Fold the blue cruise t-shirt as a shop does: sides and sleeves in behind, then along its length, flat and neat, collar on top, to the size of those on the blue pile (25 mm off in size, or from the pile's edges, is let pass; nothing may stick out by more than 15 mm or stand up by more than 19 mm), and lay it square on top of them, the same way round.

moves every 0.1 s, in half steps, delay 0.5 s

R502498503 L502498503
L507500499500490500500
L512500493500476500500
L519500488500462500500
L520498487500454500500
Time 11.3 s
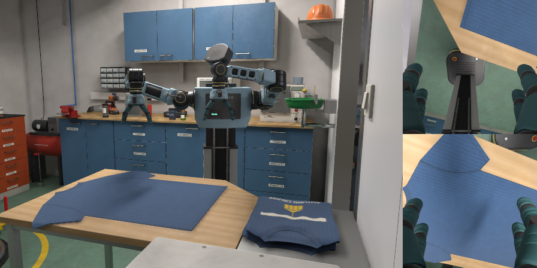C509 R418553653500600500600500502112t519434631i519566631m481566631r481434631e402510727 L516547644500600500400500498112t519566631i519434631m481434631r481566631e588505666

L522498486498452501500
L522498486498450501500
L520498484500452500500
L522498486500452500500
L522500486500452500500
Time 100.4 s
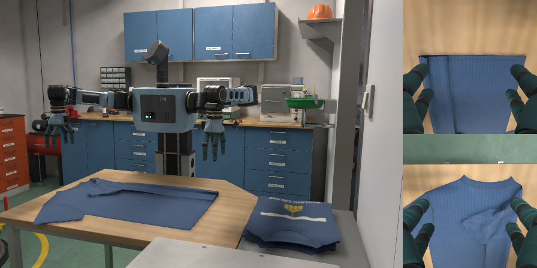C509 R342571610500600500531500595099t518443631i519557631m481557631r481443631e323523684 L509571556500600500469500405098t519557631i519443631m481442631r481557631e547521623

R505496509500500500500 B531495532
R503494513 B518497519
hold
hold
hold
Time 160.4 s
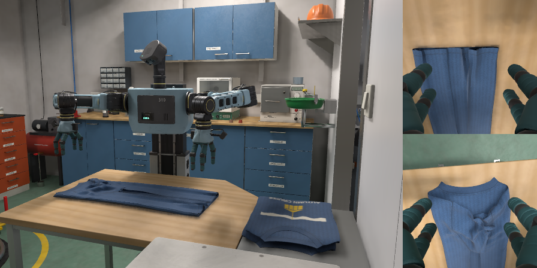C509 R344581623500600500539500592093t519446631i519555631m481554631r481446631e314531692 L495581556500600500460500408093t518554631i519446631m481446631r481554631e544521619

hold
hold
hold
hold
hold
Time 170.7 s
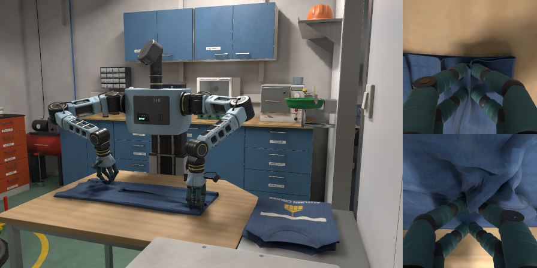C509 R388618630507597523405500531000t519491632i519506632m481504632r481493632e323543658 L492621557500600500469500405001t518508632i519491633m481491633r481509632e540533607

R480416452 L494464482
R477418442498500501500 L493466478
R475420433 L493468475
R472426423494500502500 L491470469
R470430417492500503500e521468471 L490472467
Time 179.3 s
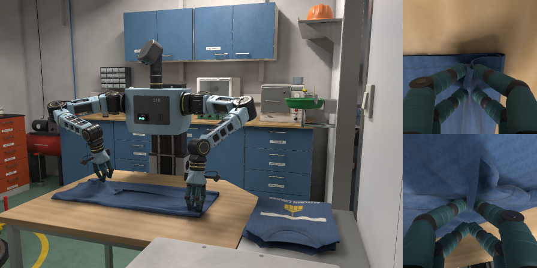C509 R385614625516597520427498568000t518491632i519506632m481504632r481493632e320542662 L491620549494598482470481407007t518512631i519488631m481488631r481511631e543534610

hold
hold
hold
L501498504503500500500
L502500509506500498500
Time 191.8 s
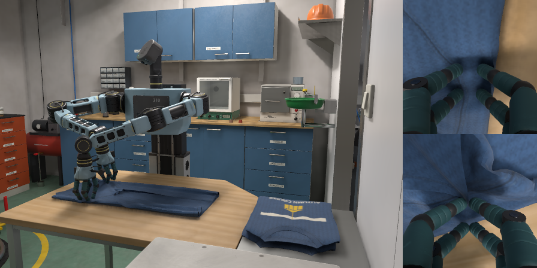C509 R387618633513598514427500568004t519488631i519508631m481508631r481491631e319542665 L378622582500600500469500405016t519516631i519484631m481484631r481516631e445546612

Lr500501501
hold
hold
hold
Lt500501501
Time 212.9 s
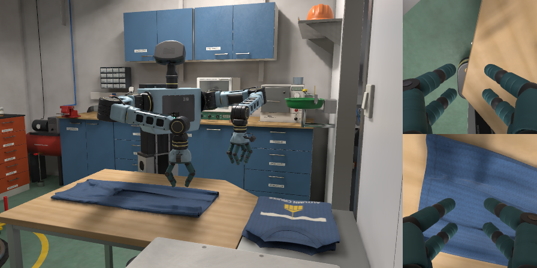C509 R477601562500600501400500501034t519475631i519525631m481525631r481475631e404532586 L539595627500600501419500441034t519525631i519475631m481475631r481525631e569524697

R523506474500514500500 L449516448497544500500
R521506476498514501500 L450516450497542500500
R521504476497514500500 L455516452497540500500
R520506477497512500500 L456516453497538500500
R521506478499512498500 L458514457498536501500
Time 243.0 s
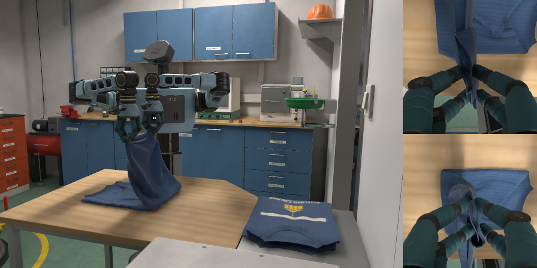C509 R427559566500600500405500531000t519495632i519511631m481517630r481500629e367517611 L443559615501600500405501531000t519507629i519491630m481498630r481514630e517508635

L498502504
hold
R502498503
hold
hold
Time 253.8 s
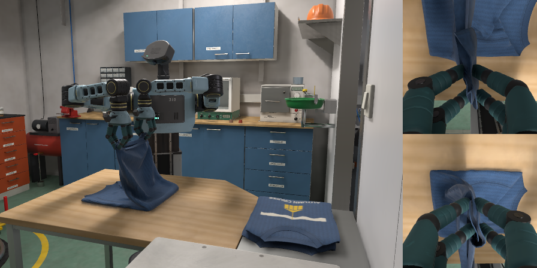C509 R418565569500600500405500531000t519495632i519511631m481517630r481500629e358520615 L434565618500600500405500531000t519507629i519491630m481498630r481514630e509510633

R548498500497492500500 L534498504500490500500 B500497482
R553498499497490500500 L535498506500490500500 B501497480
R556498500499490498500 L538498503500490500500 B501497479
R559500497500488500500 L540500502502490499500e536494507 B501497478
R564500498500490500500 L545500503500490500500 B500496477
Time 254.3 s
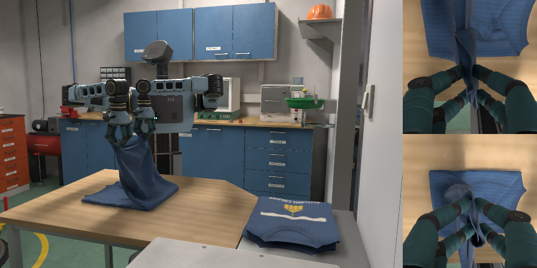C509 R418565569500600501405500531000t519495632i519511631m481517630r481500629e358520615 L434565617500600500405500531000t519507629i519491630m481498630r481514630e510510630

R566498499500488500500 L547498504500488500500 B501496476
R566498499499488498500 L547498504499488498500 B501496475
R567498498499488498500 L547498504500488500500 B501496475
R570500496500488500500 L548500503502488499500 B501496475
R572498497500488500500 L547498504500488500500 B501496474
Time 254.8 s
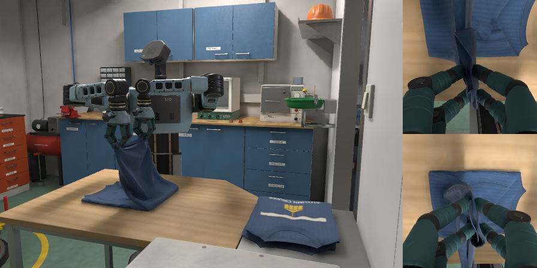C509 R417565569500600500405500532000t519495632i519511631m481517630r481500629e359520617 L434565617500600500405500532000t519507629i519491630m481498630r481514630e510510625

R572498497500486500500 L548500503500486500500 B501496474
R570498498499486498500 L547498504500486500500 B500496474
R567498498497488500500 L547500504502488499500 B501496475
R567498498497488500500 L547498504500488497500 B501497475
R566500497497488500500 L545500503500488497500 B501497476
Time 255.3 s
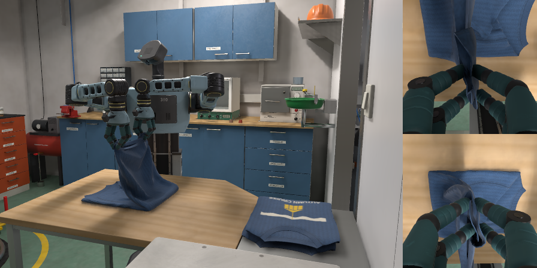C509 R417565569500600500405500532000t519495632i519511631m481517630r481500629e361519620 L433565618500600500405500532000t519507629i519491630m481498630r481514630e510509620

R564500498500488500500 L545500503500488500500 B500497476
R563498499500488500500 L544498504500488500500 B501496477
R558498500499490498500 L539498505500490500500 B501496478
R554498498499490498500 L535498503499490498500 B501497480
R549500497499490498500 L532500502500490497500 B500497481
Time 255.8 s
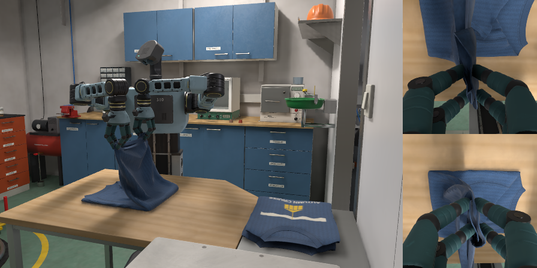C509 R417565569500600500405500532000t519495632i519511631m481517630r481500629e364519623 L433565618500600500405500532000t519507629i519491630m481498630r481514630e510509615

R547498499500490500500 L532500502500490500500 B500497483
R544498501498492501500 L531500504500492500500 B501498484
R538498500498494501500 L527498505500494500500 B501498486
R534500498497494500500 L524498501502494499500 B501498488
R527500499499494498500 L520498502 B500498490
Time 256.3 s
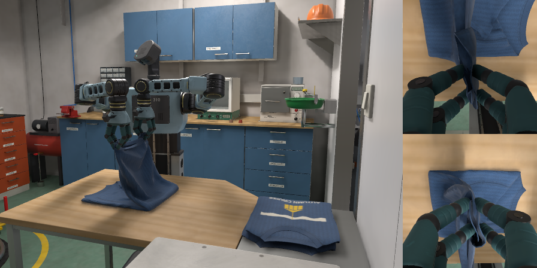C509 R417565569500600500405500532000t519495632i519511631m481517630r481500629e368519627 L434565618500600500405500532000t519507629i519491630m481498630r481514630e510510611

R521498501 L512498503499496498500 B500499491
R518498504 L511500504499496498500 B500499493
R512498503500498500500 L508500504 B500500496
L505500503500498500500
hold
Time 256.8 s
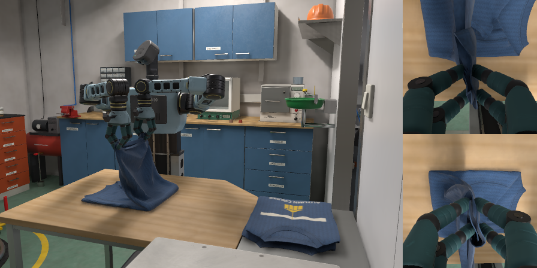C509 R418565569500600500405500532000t519495632i519511631m481517630r481500629e372519630 L434565617500600500405500532000t519507629i519491630m481498630r481514630e510510609

L500498503
R498498504
hold
hold
hold
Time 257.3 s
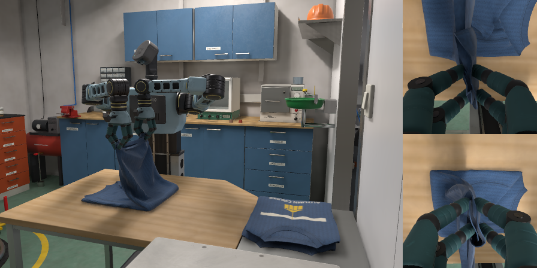C509 R419565569500600500405500531000t519495632i519511631m481517630r481500629e374519631 L435565618500600500405500531000t519507629i519491630m481498630r481514630e510511608

hold
R491510507 L489510506
R480520510 L480520510
R468532515 L470532513
R461538515 L463538514
R458544518500500497500 L458544515499500498500
R455548517499500496500 L455548517
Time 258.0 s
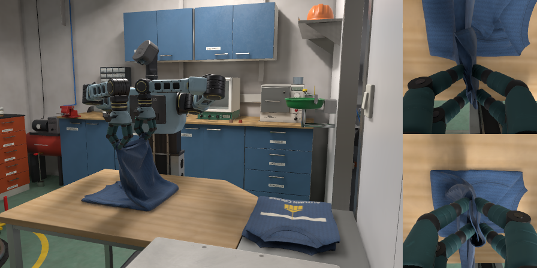C509 R419565569500600500405500531000t519495632i519511631m481517630r481500629e374519631 L435565618500600500405500531000t519507629i519491630m481498630r481514630e510511608

R452552517498500494500 L454552519499500496500
R451556518498500494500 L451556518498500494500
R448558518498500491500 L451558518497500492500
R449560520498500491500 L448560518495500491500
R448560518497500490500 L451562518495500491500
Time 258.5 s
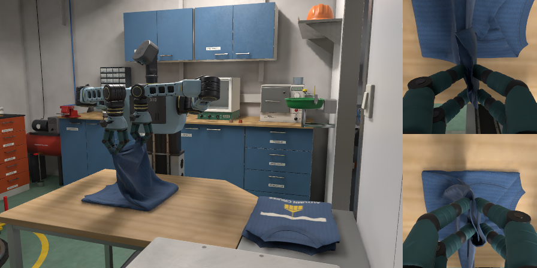C509 R413571571500600500405500531000t519495632i519511631m481517630r481500629e365522631 L429571619501600500405501531000t519507629i519491630m481498630r481514630e504512606

R451562518497500490500 L451562518495500491500
R452562517497500487500 L455562517495500491500
R455562517497500487500 L457562516494500489500
R460560517497500487500 L458558515496500488500
R463556514496500488500 L463556514496500488500
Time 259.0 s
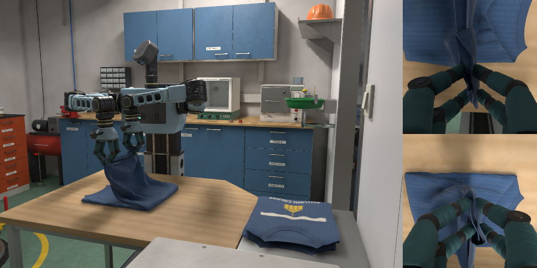C509 R404583574505600498405505531000t519495632i519511631m481517630r481500629e351528633 L420583623506600499405506531000t519507629i519491630m481498630r481514630e489516603

R467552513496500488500 L467552513496500488500
R471548512496500488500 L471548512495500491500
R475542510496500488500 L475542510495500491500
R479536509497500490500 L479536509497500492500
R487522506
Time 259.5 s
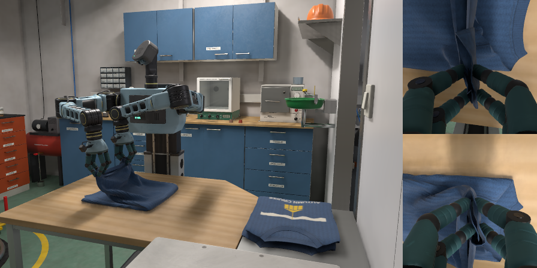C509 R394596577513599496406514531000t519494632i519511631m481517629r481500629e339535639 L410596626514599496406515531000t519507629i519491630m481498631r481514630e472521604

L495512504
R500502503
hold
hold
hold
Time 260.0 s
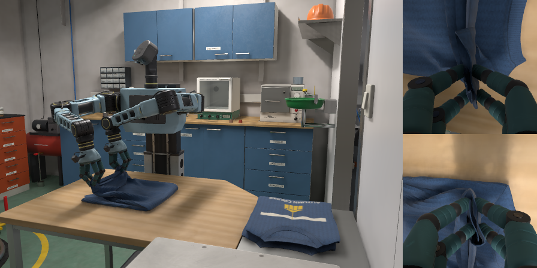C509 R388606579522597493407523530000t519494632i519510631m481517629r481500629e332541644 L404606628522597493407523530000t519507629i519491630m481498631r481514630e460527607

R498502501499500498500 L498502504499500498500
R493504501 L495506504498500497500
R486506501499500496500 L491510505
R481508502499500496500 L487512506499500496500
R478510502498500494500 L485514507498500494500
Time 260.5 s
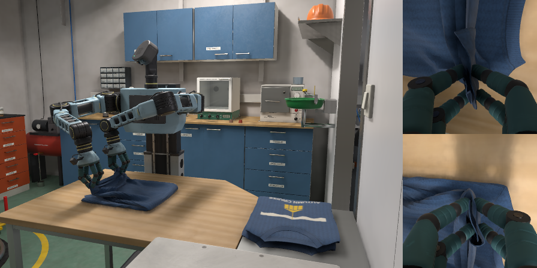C509 R387607579523597492408524530000t519494632i519510631m481517629r481500629e331542645 L403607628523597493408524530000t519507629i519491630m481498631r481514630e458528608

R477512500498500494500 L483514508498500494500
R479510499498500494500 L485514507496500495500
R480510500 L485514507498500497500
R483508501498500497500 L487514506498500497500
R486508501498500497500 L489512506
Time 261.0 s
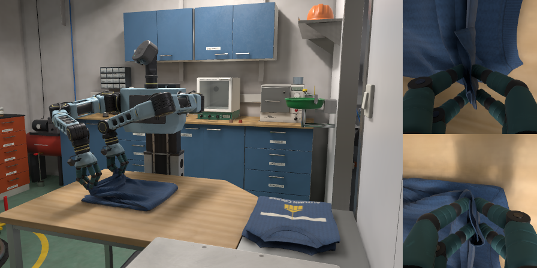C509 R385609579525596492408526530000t519494632i519510631m481517629r481500629e330542647 L401609629525597492408526530000t519507629i519491630m481498631r481514630e456529609

L494506505499500498500
L498502504
hold
hold
hold
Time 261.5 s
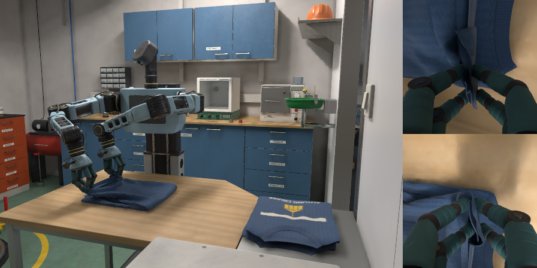C509 R380611579528595491409530530000t519494632i519510631m481517629r481500629e327544649 L398612630529595491409530529000t519507629i519491630m481497631r481514630e450532612

R501500502
R500504503499500498500 L500504503500500497500
R498510507 L498508504
R497516510499500496500 L495514507499500496500
R497518512499500496500 L493514508
R499518511499500496500 L492516506498500497500
R497516510 L494514505
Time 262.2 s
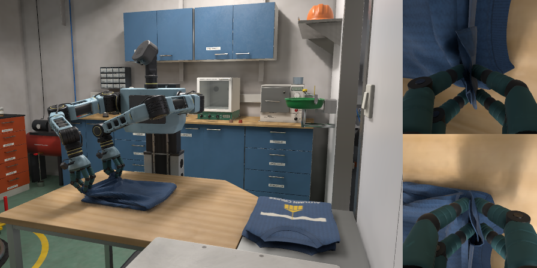C509 R379611579529595490410531529000t518494632i519510631m481517629r481500629e326545650 L397613630529595490409531529000t519507629i519491630m481497631r481514630e449532613

R501512507 L497510505499500498500
R501506504499500498500
hold
hold
hold
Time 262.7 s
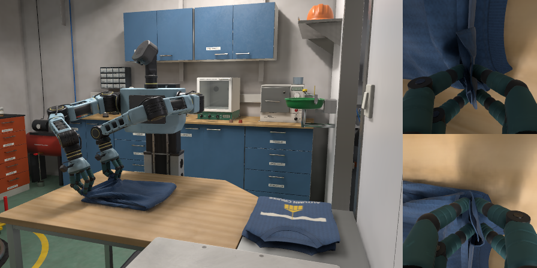C509 R379615580532594490410533529000t518494632i519510631m481517629r481500629e325546652 L396615631532594490410533529000t519507629i519491630m481497631r481514630e446534615

Rt500516491i500476487m500481492r500516489 Lt500489495i500519490m500519487r500480491
Rt500503496i500491494m500491497r500500497 Lt500500498i500506496m500504495r500491496
Rt500487499i500508499m500503501r500483501 Lt500513502i500491501m500485500r500505501
Rt500482500i500514500m500508502r500477502 Lt500517502i500485502m500479501r500511502
Rt500481500i500517501m500511502r500477502 Lt500516502i500484502m500479501r500513502
Rt500491500i500510501m500507501r500487501 Lt500507500i500490501m500488500r500508501
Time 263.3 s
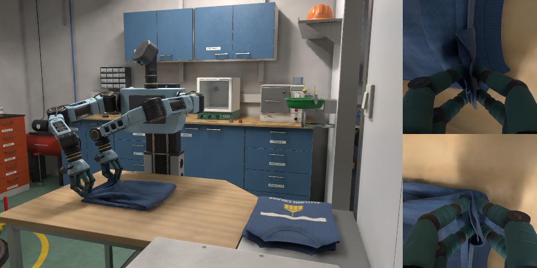C509 R378616581533594489411535529000t518494632i519510631m481517629r481500629e325547653 L395617631532594489410534529000t519507629i519491630m481497631r481514630e445535616

Rt500498500i500504500m500503500r500495500 Li500496500m500496500
hold
Rt500502500i500495499m500495499r500505499
Rt500506498i500489497m500488497r500511497
Rt500509498i500485496m500485496r500515496
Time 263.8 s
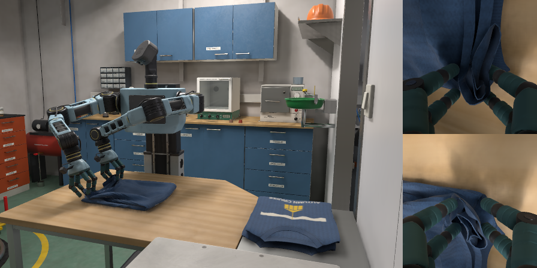C509 R378616581533594489411535529031t519476631i519523631m481523631r481477631e325547653 L395617631532594489410534529031t519524631i519477631m481477631r481523631e445535616

Rt500506499i500491498m500491498r500509498
Ri500497500m500497500r500503500
Ri500501502r500499502
Rt500500501i500502502m500502502r500498502
hold
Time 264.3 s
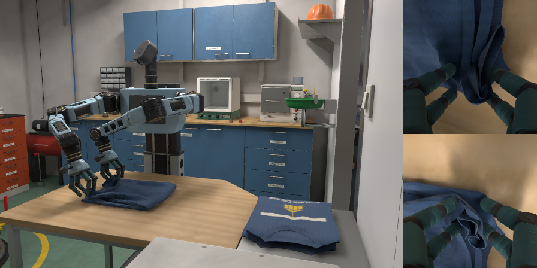C509 R378616581533594489411535529023t519479630i519518629m481518629r481482629e325547653 L395617631532594489410534529033t519525631i519475631m481475631r481524631e445535616

Ri500501501r500499501
hold
R501496502 L501496502
R498486504502500503500 L497484502501500502500
R494470505502500506500m500501500 L492470503502500506500
R494456505503500510500i500501500r500499500 L494456505503500510500
R497446502504500515500 L498446504504500515500
R506438501505500516500t500495501i500508501m500508501r500492501 L508438501505500516500
R514434499508500519500t500493501i500509501m500510501r500491501 L515434496506500518500
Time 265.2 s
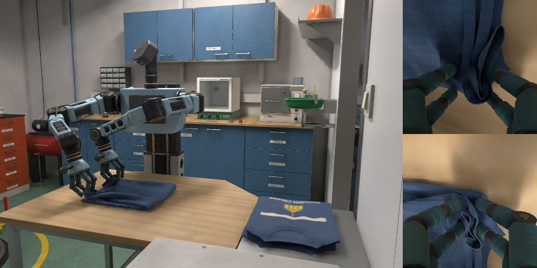C509 R378616581533594489411535529015t519483630i519514630m481514630r481486630e325547653 L395617631532594489410534529033t519525631i519475631m481475631r481524631e445535616

R525430496508500519500m500508501 L524430491506500518500
R532428492506500521500 L531426491506500518500
R540424489505500519500i500502500 L537424486506500518500
R546422487505498519500t500499500 L543422484505500516500
R552420485505498516500 L548422477504500515500
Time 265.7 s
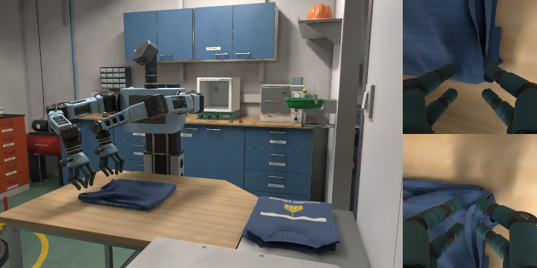C509 R377608581526596491409528530018t519482631i519516631m481516630r481484631e324543651 L394608632526596491408527530033t519525631i519475631m481475631r481524631e449531613

R555422482506500513500 L551422475506500513500
R559424481504500512500 L556424471504500512500
R561428480503500510500 L558426470505500509500
R564430481503500510500 L558432467503500508500
R565434479502500509500 L560436466
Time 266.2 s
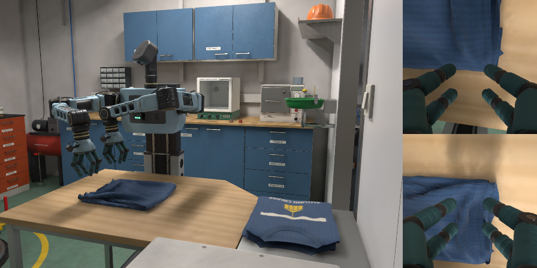C509 R383594580513599495406514531031t519476631i519524631m481524631r481476631e331535644 L399593629512599496406513531033t519525631i519475631m481475631r481524631e463523607

R565442479 L560442466502500503500
R562448479501500504500 L558448464502500503500
R558454480 L555456467
R556458481500500503500 L551460468
R550464483 L546466471500500500500
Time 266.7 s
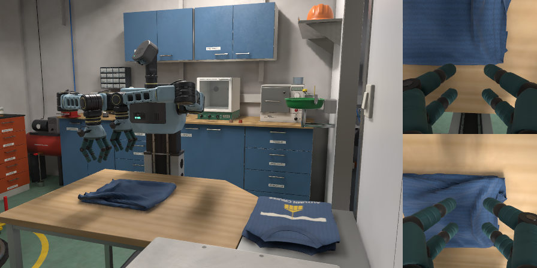C509 R394578575505600499405505531032t519476631i519524631m481524631r481476631e344527636 L410578623503600498405504531033t519525631i519475631m481475631r481524631e481516603

R543470487 L540472476500500500500
R528480493498500501500 L526482485
hold
R503496500
L498498501
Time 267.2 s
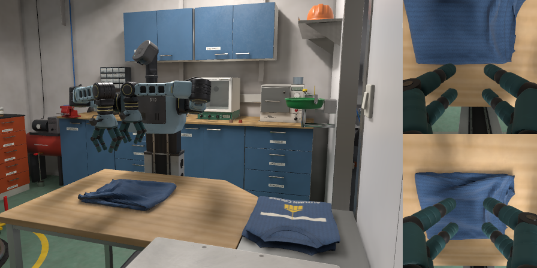C509 R406568570501600501405501531032t519476631i519524631m481524631r481476631e360521632 L421568616500600500405500531033t519525631i519475631m481475631r481524631e496514604

hold
hold
hold
hold
L498500504
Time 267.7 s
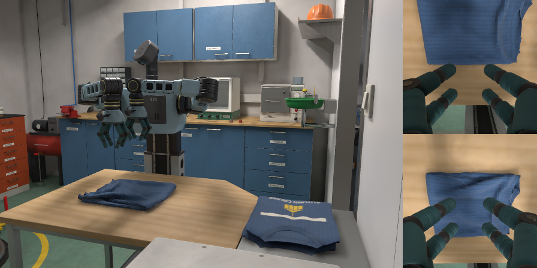C509 R412564568500600500405500531032t519476631i519524631m481524631r481476631e369519631 L427564612500600500405500531033t519525631i519475631m481475631r481524631e502514605

R497500502 L495500504
hold
hold
R498498504
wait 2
R498498504
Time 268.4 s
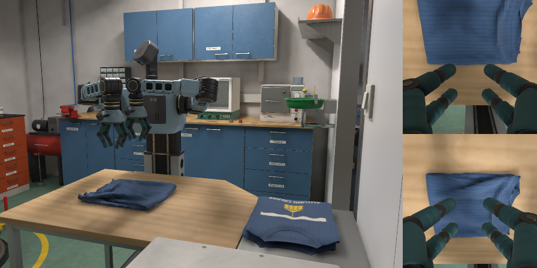C509 R412564568500600500405500531032t519476631i519524631m481524631r481476631e369519631 L426564612500600500405500531033t519525631i519475631m481475631r481524631e502514605

R494500505 L497498502 B500500502
R489500506500502500500 L492498503500502500500 B500501504
R484500505 L490498503 B500501506
R481498505500504500500 L485500504500504500500 B500501508
R475498507500504500500 L482500504500504500500 B499501510
R469498509500506500500 L478500504500506500500 B499502512
R465498510500506500500 L474498505500508500500 B499502513
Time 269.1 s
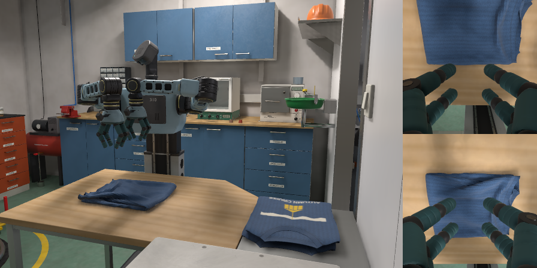C509 R412564568500600500405500531032t519476631i519524631m481524631r481476631e368519631 L426564612500600500405500530033t519525631i519475631m481475631r481524631e502514605

R459498509500508500500 L471498505498508501500 B500502515
R455500507500508500500 L468500505498508501500 B500502517
R449500510500510500500 L465500504500508500500 B500503519
R447500511500510500500 L464500506500510500500 B499503520
R444498513500510500500 L462498507500510500500 B499503521
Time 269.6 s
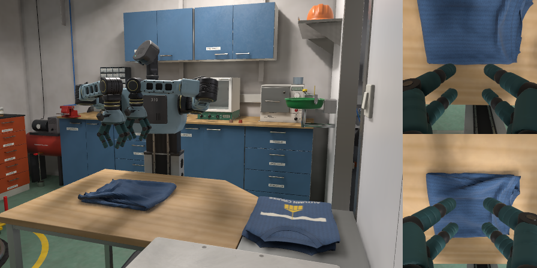C509 R412564568500600500405500530032t519476631i519524631m481524631r481476631e367519629 L427564612500600500405500530033t519525631i519475631m481475631r481524631e502514607

R443498514501510502500e451494513 L458498508498512501500 B499503522
R439498513501512502500 L455498507498512501500 B499504524
R436500512501512502500 L454500506500512500500 B499504525
R436500512500512500500 L454500506500512500500 B499504525
R434498513500512500500 L454500506500512500500 B499503525
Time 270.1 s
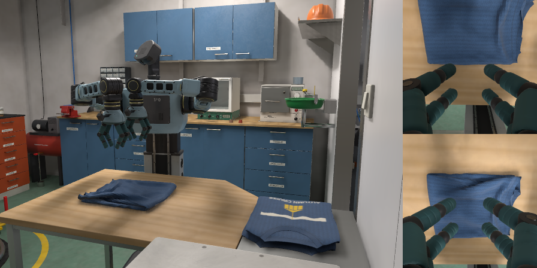C509 R413564568500600499405501530032t519476631i519524631m481524631r481476631e363520626 L427564612500600500405500530033t519525631i519475631m481475631r481524631e503513609

R431498513500512500500 L452498507498512501500 B499503525
R430498514500514500500 L451498508498512501500 B499504526
R430500514501514502500 L452498507500512503500 B499504526
R434500513501514502500 L454500506500514503500 B499504526
R434498513501512502500 L455500507500514503500 B499503525
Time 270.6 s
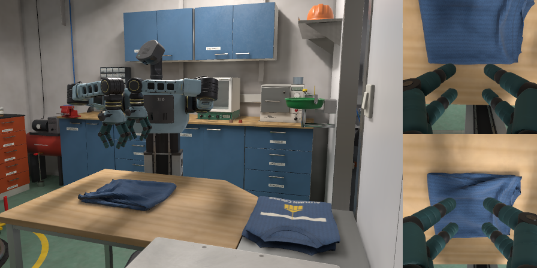C509 R413564568500600499405500530032t519476631i519524631m481524631r481476631e360519623 L427564612501600500405501530033t519525631i519475631m481475631r481524631e503513614

R434498513502512499500 L452500507500512500500 B499504525
R436498512502512499500 L455498507500512500500 B499503524
R439498513500512500500 L457498506500512500500 B500503523
R443500512501510502500 L459498507498512501500 B500503522
R445500510501510502500 L461500505498510501500 B499503521
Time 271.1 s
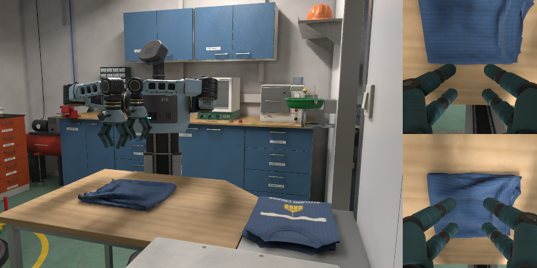C509 R413564568500600499405500530032t519476631i519524631m481524631r481476631e357519620 L427564612500600500405500530033t519525631i519475631m481475631r481524631e503513620

R449500510501510502500 L464500506498510501500 B499503520
R451498513500510500500 L467498506498508501500 B499503518
R455498510500508500500 L469498506498508501500 B500503517
R461498508500508500500 L472500504500508500500 B499502515
R465498507501506502500 L475500504 B500502514
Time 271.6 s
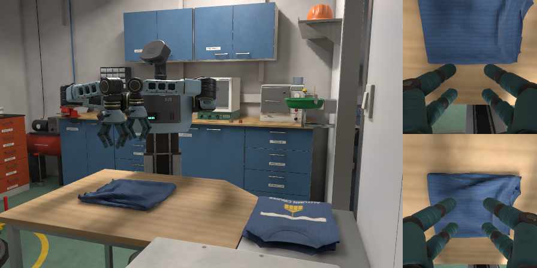C509 R413564568501600500405501530032t519476631i519524631m481524631r481476631e355520618 L427564612501600500405500530033t519525631i519475631m481475631r481524631e502513625

R471498508501506502500 L478500504500506500500 B499502512
R473498508500506500500 L484498505498504501500 B500501510
R481498508 L488498504498504501500 B500501507
R484498505 L491498505 B500501505
R490500503501502502500 L492500503500502500500 B499501503
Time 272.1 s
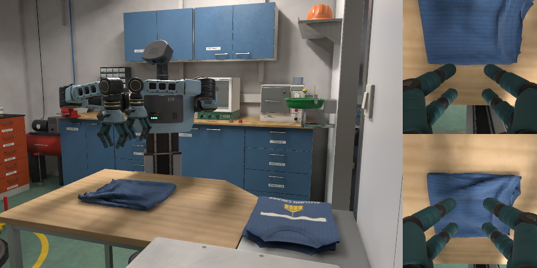C509 R413564568501600500405501530032t519476631i519524631m481524631r481476631e354521617 L427564612500600500405500530033t519525631i519475631m481475631r481524631e501514629

hold
hold
hold
hold
R513506497t500495500i500505500m500506500r500494500 L513508500t500506500i500494500m500494500r500506500
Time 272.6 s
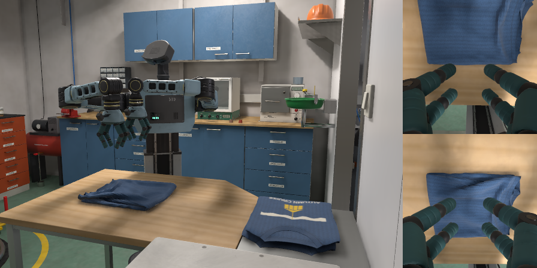C509 R412564568501600500405501530032t519476631i519524631m481524631r481476631e354522616 L426564612500600500405500530033t519525631i519475631m481475631r481524631e500514632

R525514496498500501500t500494500i500507500m500507500r500493500 L527516499500502503500
R538524493500500503500 L540524496501502504500
R545530493 L549528494
R551534490501500504500 L555532495501500504500
R554536491 L556538497501500504500
R557540491501500504500 L559542497502500503500
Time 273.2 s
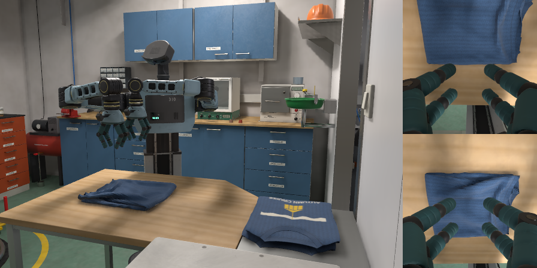C509 R412564568500600501405500531034t519475631i519525631m481525631r481475631e354522616 L426564612500600500405500530035t519526631i519474631m481475631r481525631e500514632

R559544491499500506500 L562544495502500503500
R561548490499500506500 L565548495504500505500
R561552490499500506500 L566552494502500506500
R561554490501500504500 L566554497502500506500
R559558494501500504500 L563558496501500504500
